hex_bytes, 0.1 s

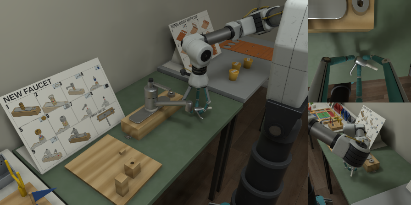R 194 673 940, 6 99 9, 94 -8 32, 29, tips 0 -25 198, 17 8 202, -17 8 201. Base. Camera 718, 0 56 83, 100 0 0

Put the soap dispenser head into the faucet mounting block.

83A7E87A58B27A97AFEC0800800800800800800800800800800800800
